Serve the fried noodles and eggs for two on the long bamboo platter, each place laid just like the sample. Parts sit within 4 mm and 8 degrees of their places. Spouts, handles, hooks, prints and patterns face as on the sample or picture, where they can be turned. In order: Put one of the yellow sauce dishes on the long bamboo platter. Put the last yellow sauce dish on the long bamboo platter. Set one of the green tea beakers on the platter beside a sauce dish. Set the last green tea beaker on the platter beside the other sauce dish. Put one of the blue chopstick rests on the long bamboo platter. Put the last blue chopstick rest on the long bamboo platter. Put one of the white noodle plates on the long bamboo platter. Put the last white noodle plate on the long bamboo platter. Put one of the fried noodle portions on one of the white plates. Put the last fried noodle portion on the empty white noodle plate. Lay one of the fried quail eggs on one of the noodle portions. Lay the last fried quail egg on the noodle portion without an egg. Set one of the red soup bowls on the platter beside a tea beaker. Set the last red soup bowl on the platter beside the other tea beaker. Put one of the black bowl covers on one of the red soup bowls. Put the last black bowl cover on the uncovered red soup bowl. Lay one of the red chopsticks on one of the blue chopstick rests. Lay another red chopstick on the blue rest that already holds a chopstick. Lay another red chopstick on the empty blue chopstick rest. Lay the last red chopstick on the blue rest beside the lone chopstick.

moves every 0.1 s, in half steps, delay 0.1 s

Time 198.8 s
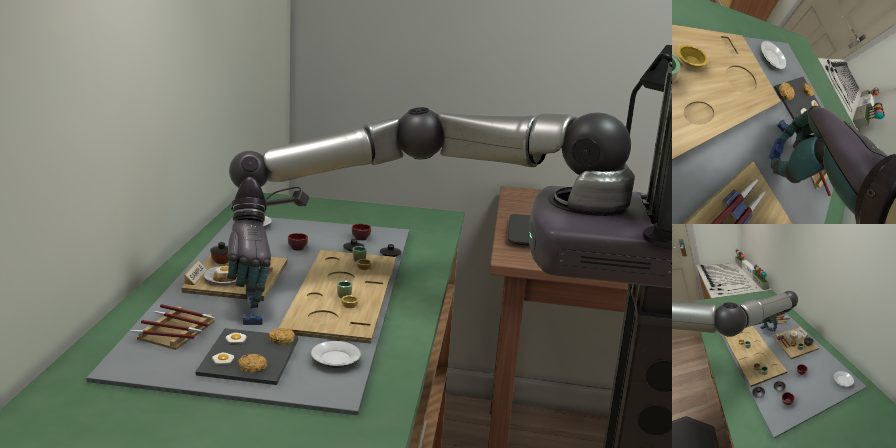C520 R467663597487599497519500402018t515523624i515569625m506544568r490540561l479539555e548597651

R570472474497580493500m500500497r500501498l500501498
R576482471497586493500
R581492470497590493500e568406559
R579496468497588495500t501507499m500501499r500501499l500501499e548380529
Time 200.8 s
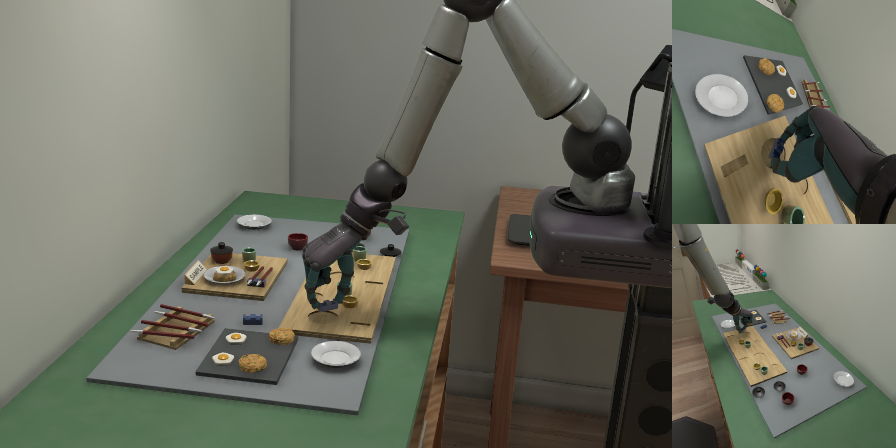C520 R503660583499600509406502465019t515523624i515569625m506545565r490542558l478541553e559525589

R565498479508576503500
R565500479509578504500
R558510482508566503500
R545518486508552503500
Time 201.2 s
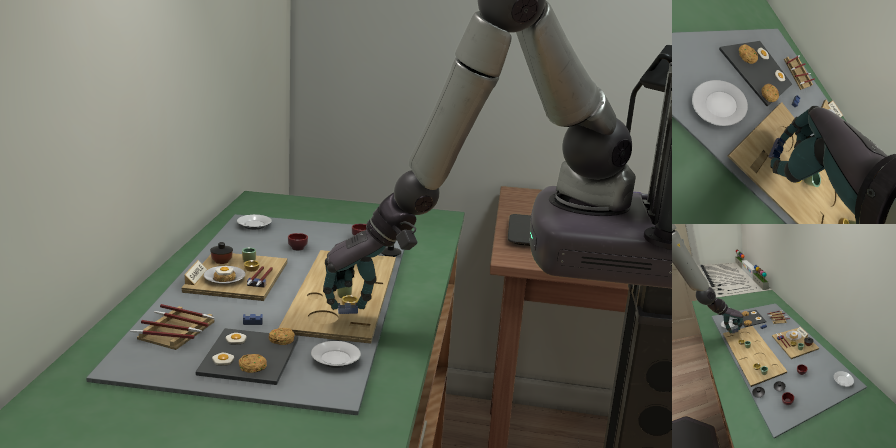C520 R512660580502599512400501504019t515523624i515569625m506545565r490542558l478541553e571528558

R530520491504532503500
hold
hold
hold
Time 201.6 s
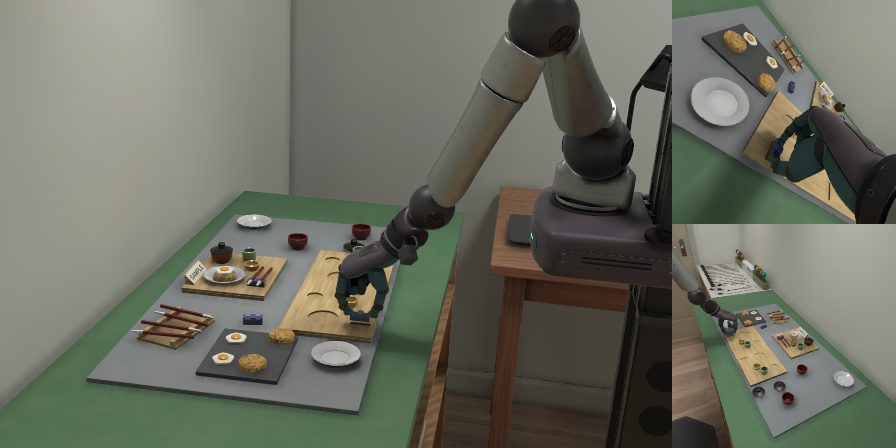C520 R516662579502599514402500518019t515523624i515569625m506545565r490542558l478541553e575533547

hold
hold
hold
Rt499507499
R504500503
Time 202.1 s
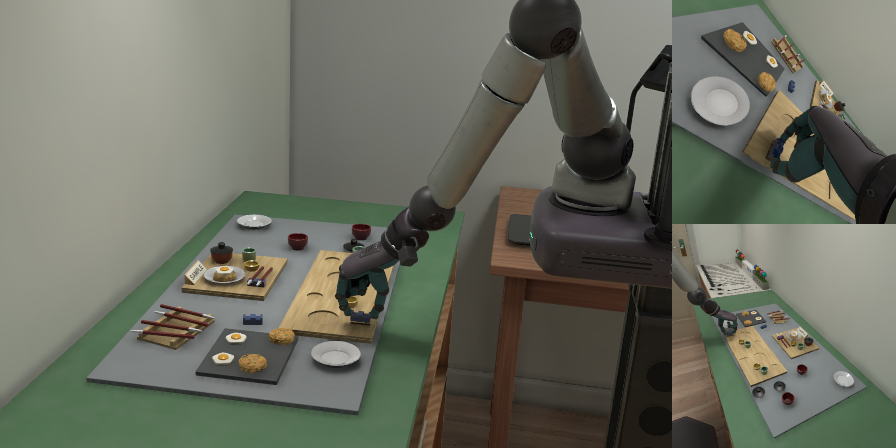C520 R516663579502599514402500518019t515523624i515569625m506545565r490542558l478541553e576533547

R504502503
hold
hold
hold
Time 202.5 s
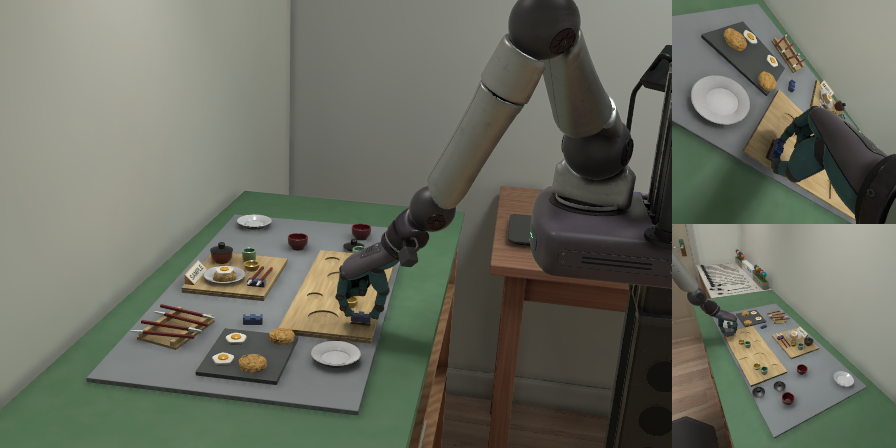C520 R516663579502599514402500518019t514523624i515569625m506545565r490542558l478541553e575533547

R502504502500506500500t502508499
R502508502500512500500
R502512502500512500500
R502512500500510500500
R502510502500506500500
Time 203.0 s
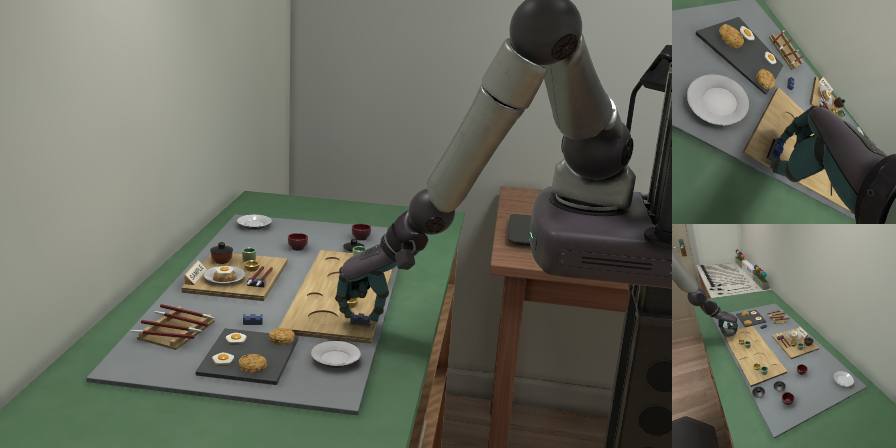C520 R516664579503599514403500523019t515523625i515569625m506545565r490542558l478541553e576536544

R502508502
hold
hold
hold
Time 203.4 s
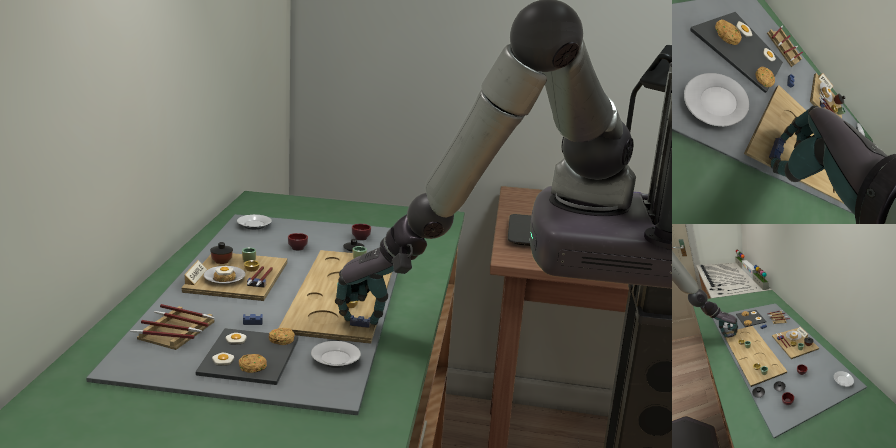C520 R516665579503599514403500525019t514523625i515569625m506545565r490542558l478541553e575537543

Rt501505499i501494499
Rt500502500i500498500
Rt500499500i500501500
Rt500497500i500503500
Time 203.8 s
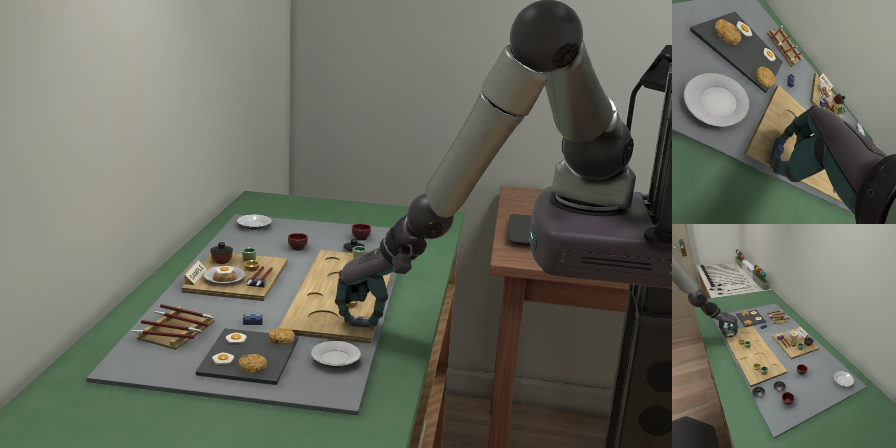C520 R516666579503599514403500525020t514523625i515570626m506545565r490542558l478541553e575537543

Rt500495500i500505500
Rt501495500i500506500m500499504r500498503l500498502
Rm500499507r501497504l500499504
Rt501499500i500502500m500499507r500499506
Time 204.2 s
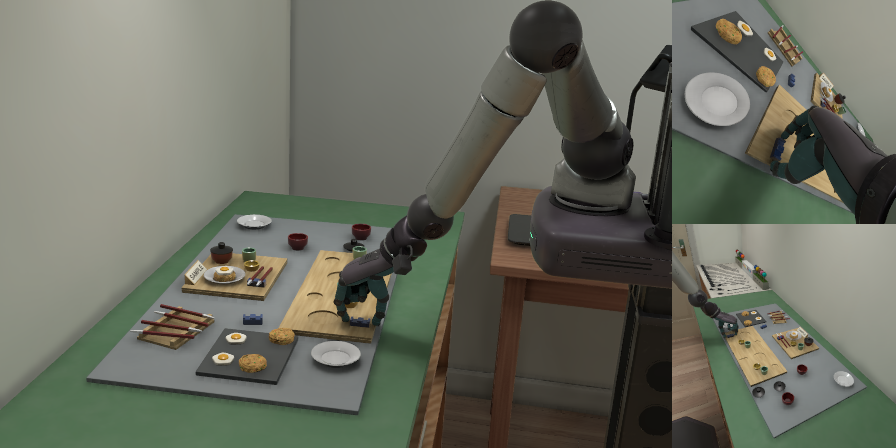C520 R516666579504599514403500525027t514518625i515576626m506544567r490541559l478540554e575537543

R500496502r500500504l500500503
R495480503m500500503r500501503
R483464503498498500500r500500502l500500502
R452460505496490499500r500500502l501500501
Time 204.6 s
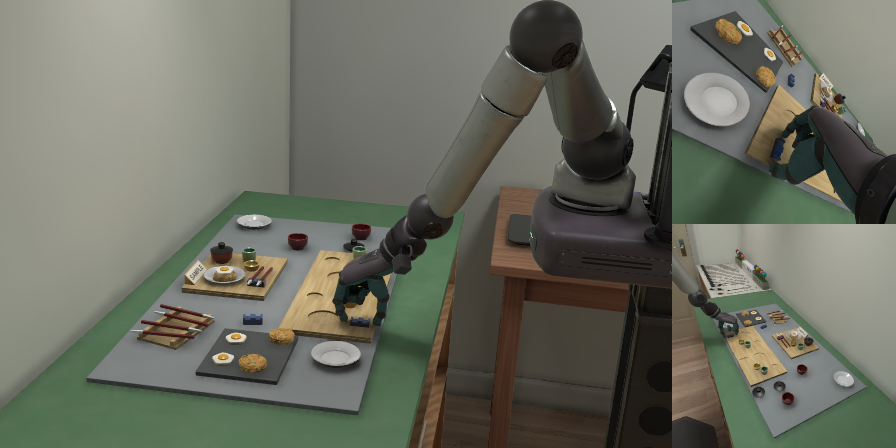C520 R515665579504599514403500525028t515517625i515577626m506543574r490540564l478540558e576536544

R419464509492484501500l501500501
R385478515490478500500
R365486518488474500500l500499501
R356492518487472502500
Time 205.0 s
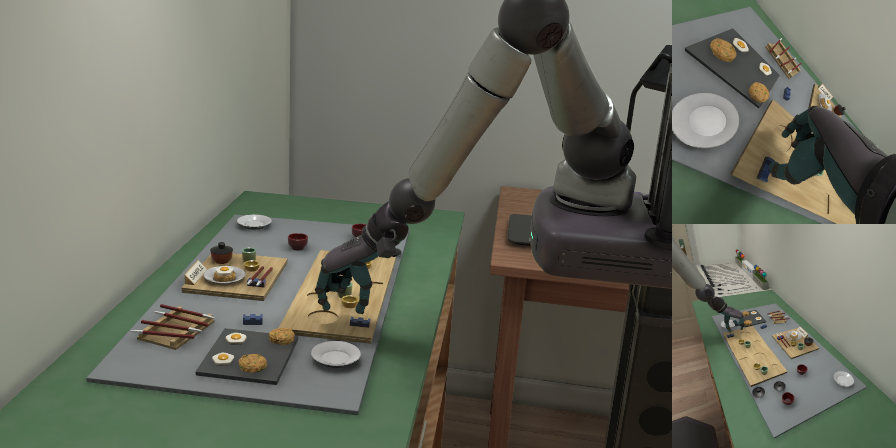C520 R503660580503599510401501517028t515517625i515577626m506544574r490540566l479540559e566531558

R354494518487472502500
R360496519487472504500
R368498518487474504500
R395506515489480504500
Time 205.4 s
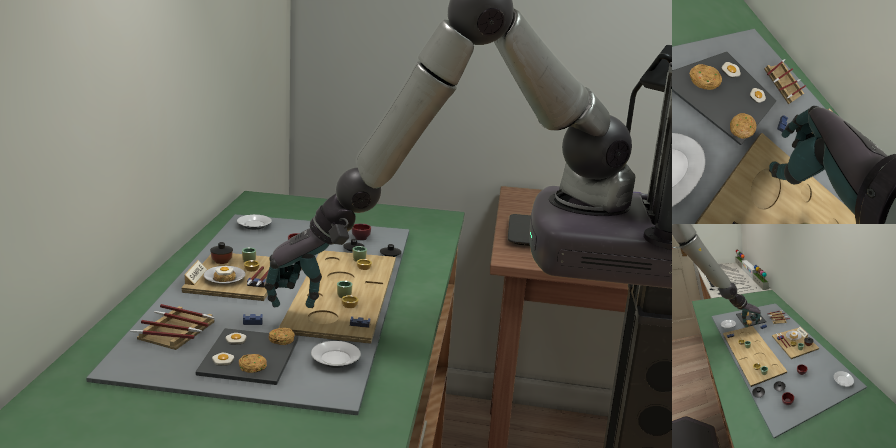C520 R480660582502600504400502502028t515517625i515577626m506544574r490540566l478539560e553534581

R427516511493486503500
R460516505495492503500
hold
hold
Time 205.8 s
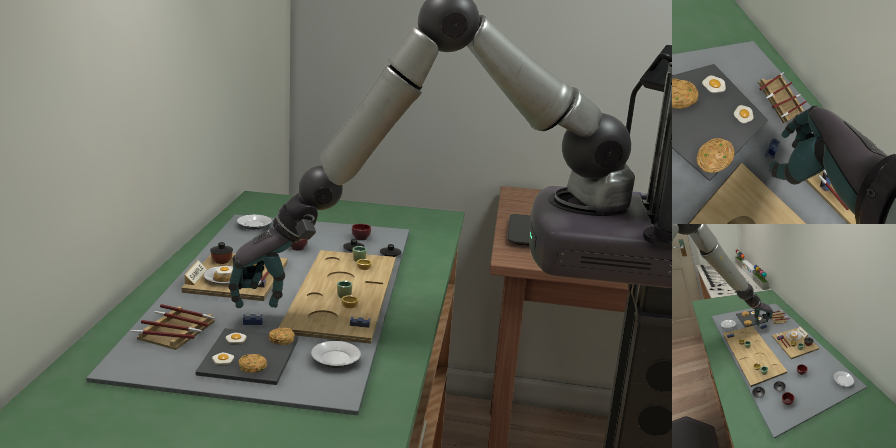C520 R468662583501600501400501494028t515517625i515577626m506544574r490540566l478539560e547539592

hold
hold
R502514500500504500500
R500526500500508500500
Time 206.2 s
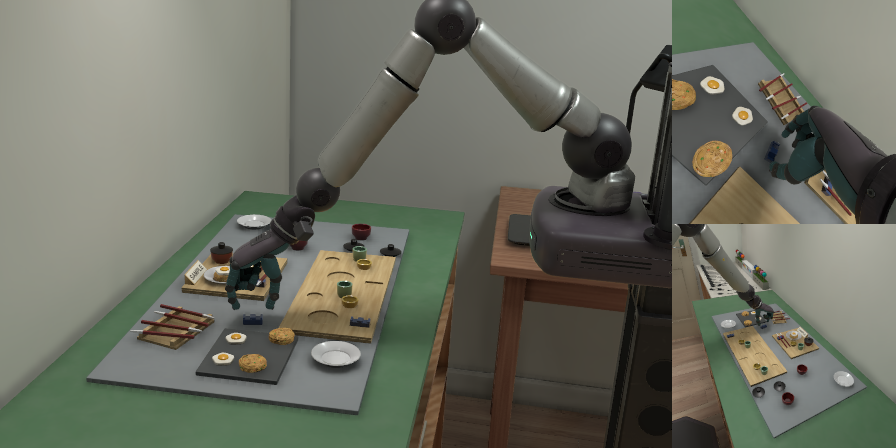C520 R468662584500600500400500493028t515517625i515577626m506544574r490540566l478539560e547539592

R500534500
R502532502
R502520502
hold
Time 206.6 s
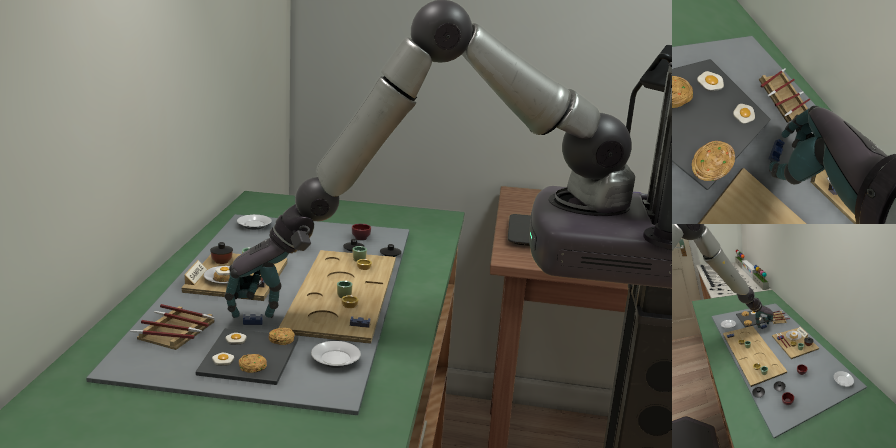C520 R467667583500600500400500497028t515517625i515577626m506544574r490540566l478539560e544543589

hold
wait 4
R502496500
hold
hold
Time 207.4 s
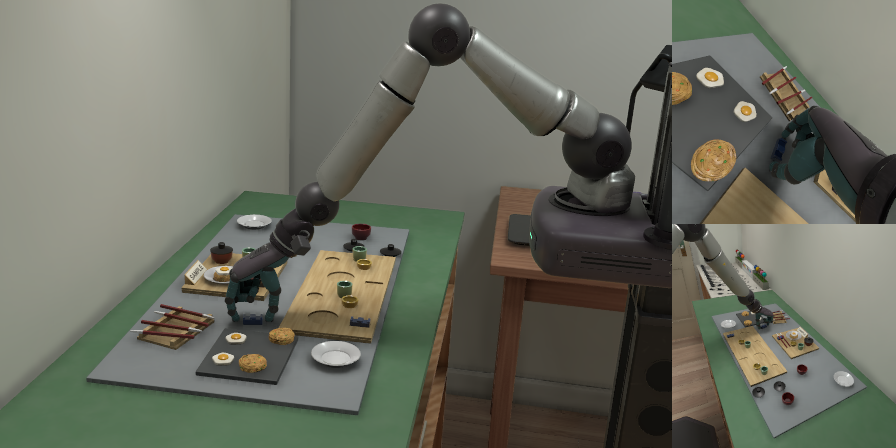C520 R467668583500600500400500497028t515517625i515577626m506544574r490540566l478539560e544543589

Rt500505500i500494500
R502498502
Rt500505500i500493500
Rt500505500i500493500
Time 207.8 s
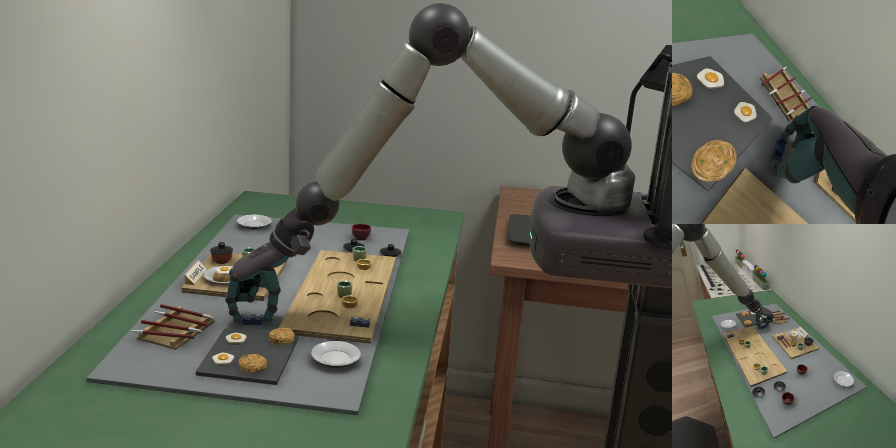C520 R467668583500600500400500497021t515521625i515572626m506544574r490540566l478539560e544543589

Ri500493500
Rt500503499i500496499
Rt501507498i501492497m500500497r500500498l501501498
Rt501508498r500500497
